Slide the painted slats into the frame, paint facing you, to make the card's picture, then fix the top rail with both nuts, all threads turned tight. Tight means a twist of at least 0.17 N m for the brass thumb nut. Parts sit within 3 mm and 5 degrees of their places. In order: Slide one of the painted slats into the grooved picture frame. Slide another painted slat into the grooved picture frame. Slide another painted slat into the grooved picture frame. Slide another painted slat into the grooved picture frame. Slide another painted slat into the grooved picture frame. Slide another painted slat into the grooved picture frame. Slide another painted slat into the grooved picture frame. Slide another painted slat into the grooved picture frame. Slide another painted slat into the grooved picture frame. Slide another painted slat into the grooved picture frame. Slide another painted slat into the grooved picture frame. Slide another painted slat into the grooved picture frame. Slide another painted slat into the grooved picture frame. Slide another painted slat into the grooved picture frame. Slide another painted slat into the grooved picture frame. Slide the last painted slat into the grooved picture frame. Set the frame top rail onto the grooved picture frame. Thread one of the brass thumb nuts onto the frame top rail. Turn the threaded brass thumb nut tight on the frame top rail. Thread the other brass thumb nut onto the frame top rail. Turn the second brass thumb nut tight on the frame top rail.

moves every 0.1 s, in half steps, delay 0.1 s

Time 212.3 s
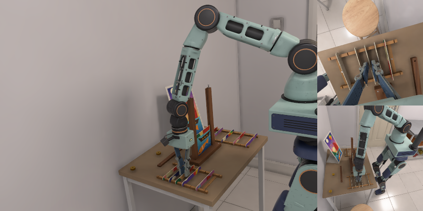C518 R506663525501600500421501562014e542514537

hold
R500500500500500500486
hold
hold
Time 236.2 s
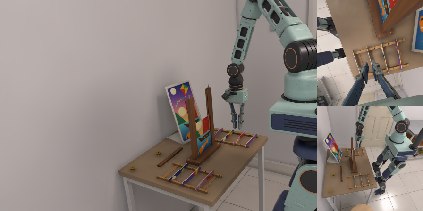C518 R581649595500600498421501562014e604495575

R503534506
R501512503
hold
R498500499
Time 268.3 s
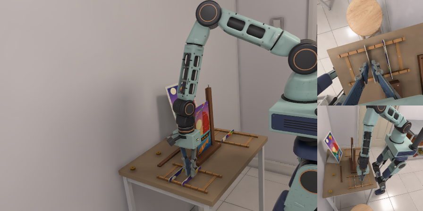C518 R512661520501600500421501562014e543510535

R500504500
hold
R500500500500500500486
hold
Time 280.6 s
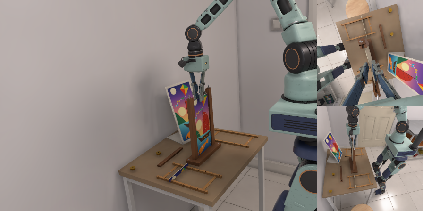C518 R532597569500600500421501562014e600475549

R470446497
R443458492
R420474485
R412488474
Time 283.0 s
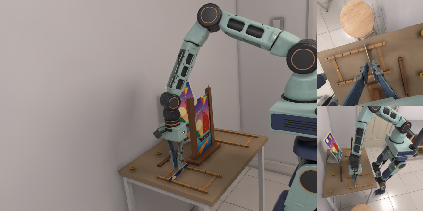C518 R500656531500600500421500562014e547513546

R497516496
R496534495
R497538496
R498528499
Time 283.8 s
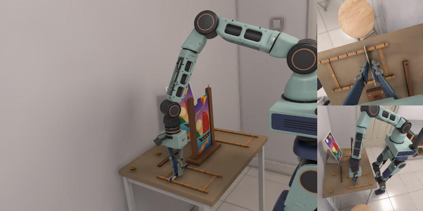C518 R499663530500600500421500562014e543519544

R500500500
hold
hold
R500496500
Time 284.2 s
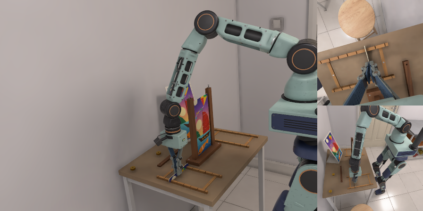C518 R499663530501600500421501562001e543519544

R500472500
R500444500
R500418500
R496402503
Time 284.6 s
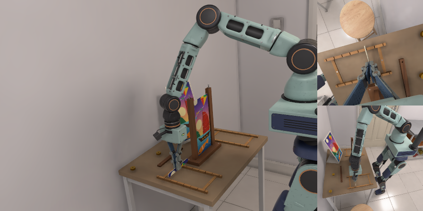C518 R499655530500600500421500562001e545514544

R495394504
R494396511e550444513
R495398518e553450515
R499400527e554452513
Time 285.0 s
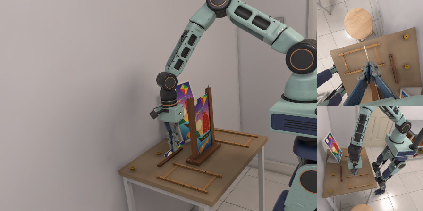C518 R498633531500600500421500562001e555500546

R506402540e559452513
R512406550e559456513
R518410555e561458512
R521412559
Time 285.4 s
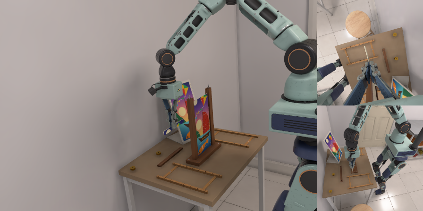C518 R500611540500600500421500562001e568490548

R524416561
R528418562
R537422563
R547430561
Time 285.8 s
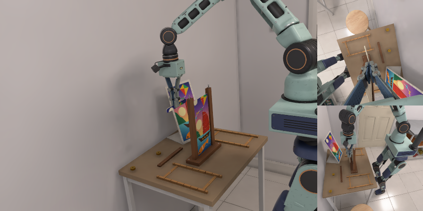C518 R507591555500600500421500562001e584479548

R563442556
R577454552
R586470543
R585486536
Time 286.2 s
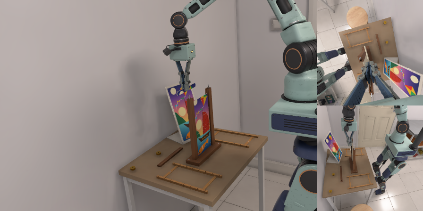C518 R520581565499600500421500562001e595474546

R564502525
R536510513
R515510506
hold
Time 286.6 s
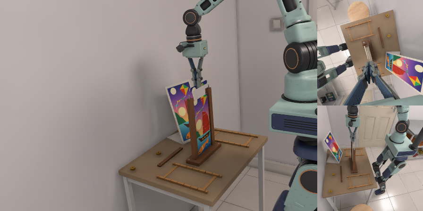C518 R532582570500600500421500562001e604470541

hold
hold
R499518497
R497536496
R497540496
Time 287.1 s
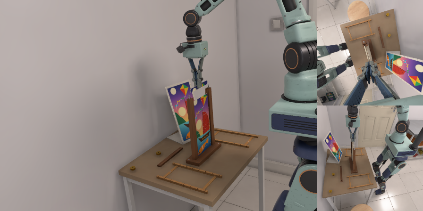C518 R532583569500600500421500562001e603470542

R498532499
R500526500e498510517
R500522500500500500510
R500516500500500500508
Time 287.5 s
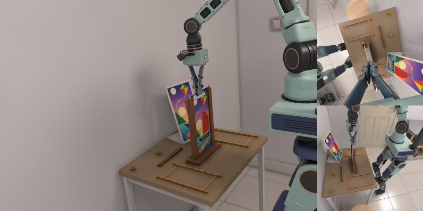C518 R532591569500600500421500562001e601472546

hold
hold
hold
hold
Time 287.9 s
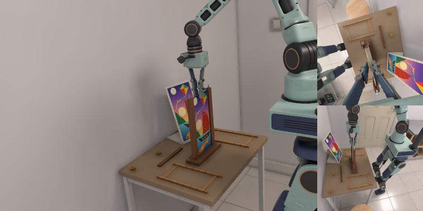C518 R532593569500600500421500562014e601473547

R500468500
R500438500
R501432498
R500448500
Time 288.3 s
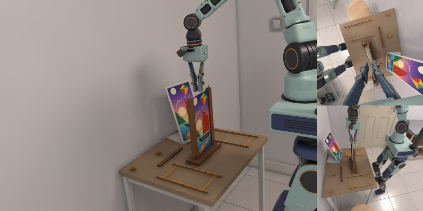C518 R532583569500600500421500562014e604470542

R499470502
hold
hold
hold
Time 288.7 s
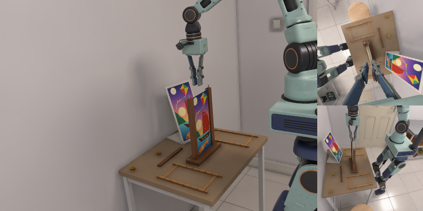C518 R532579569500600500421500562014e605469540

B503500500
B513500500
B522500500
B521500500
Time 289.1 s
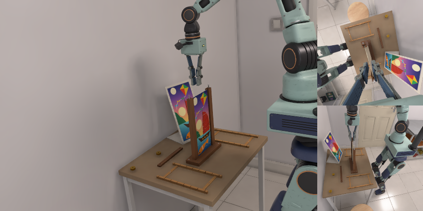C518 R530579571500600500421500562014e603469541

B511500500
hold
hold
hold
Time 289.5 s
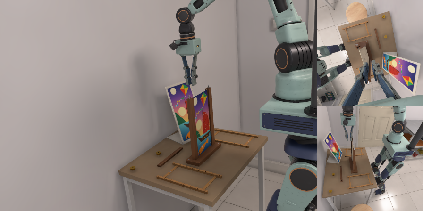C518 R526579574500600500421500562014e598469545

hold
hold
R491516500500500500518
R478536499
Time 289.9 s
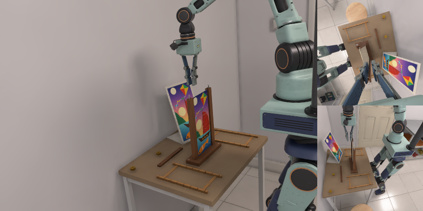C518 R525580574500600500421500562017e598470546

R464564499
R456586497
R450600496
R449604498
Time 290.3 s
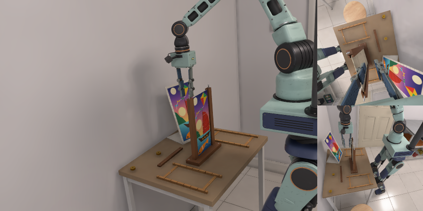C518 R518595573501600499421501562032e591475554

R452602497
R452602497501498503500
R452606497
R453606500
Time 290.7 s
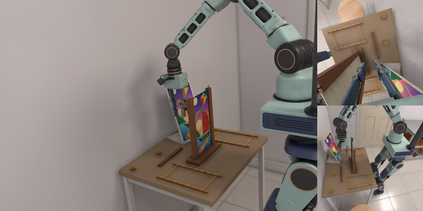C518 R506620572501600499421502561032e571493565

R455602499
R458604498
R460606499e442580512
R462606500e445584509
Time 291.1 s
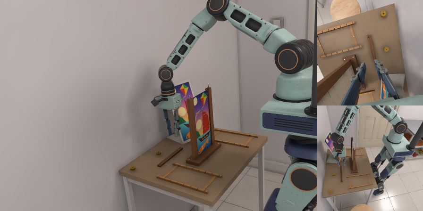C518 R498640572501600499421501561032e561505568

R472586501504498502500e460568503
R484564500e473548499
R493532501
R497510501
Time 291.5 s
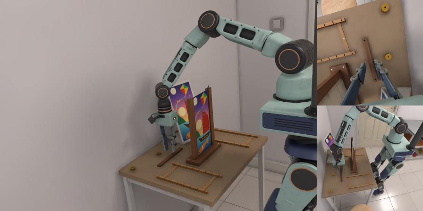C518 R493657572501600500420501560032e551521570

hold
hold
R501518498
R501534498
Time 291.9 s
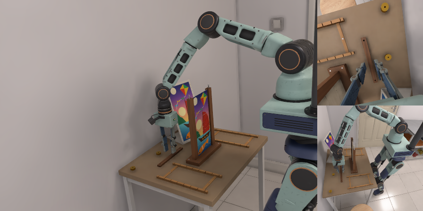C518 R493658572500600501420500560032e551521569

R500538500
R497528501
R500516500
R500506500
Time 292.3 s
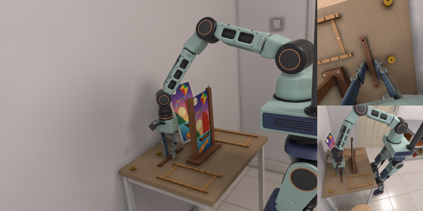C518 R493665572501600500420500560032e549527569

hold
R500500500500500500468
hold
hold
hold
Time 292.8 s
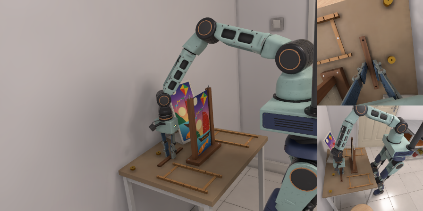C518 R493665572500600500420500560019e548527569

hold
hold
R500496500
R500474500
R503446499
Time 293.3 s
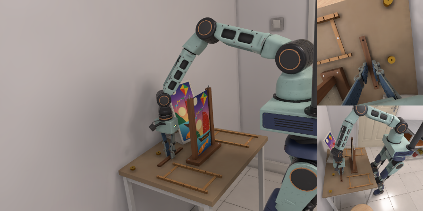C518 R493664572500600500420500560017e549525569

R509422500
R518412500
R528402503498502499500
R537398504
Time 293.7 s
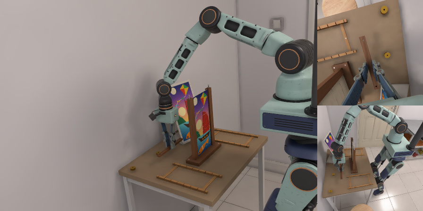C518 R495650572500600501420499560017e554514568

R542398502
R545402501
R546400504
R547400505
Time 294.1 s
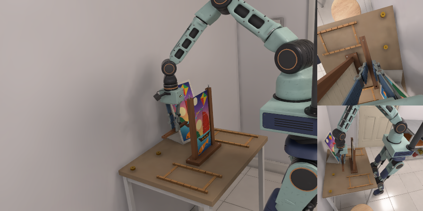C518 R503628572499600501421499561017e567497566

R548402503e574438480
R549402501
R550404504
R552404505498502499500
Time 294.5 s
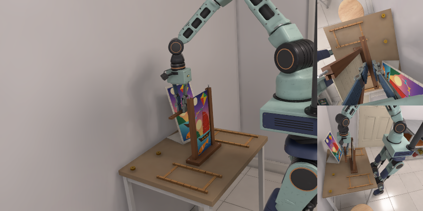C518 R514607573499600501421499561017e582483560

R553408503
R550416504
R539438503
R528466503
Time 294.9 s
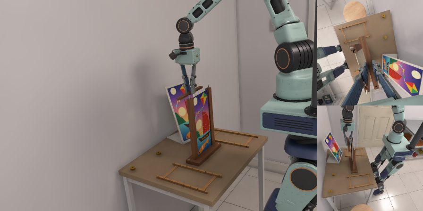C518 R525587574499600500421499562017e596471549

R512486502
hold
R500498500
hold
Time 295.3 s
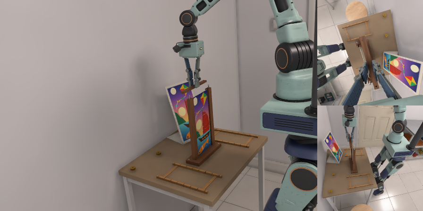C518 R528582574500600500421500562017e599469545

R503500499
R508502493
R516504486
R523504483
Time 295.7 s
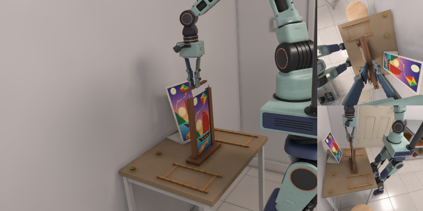C518 R530582573500600500421500561017e600468543

R522504484
hold
R504502497499500497500
hold
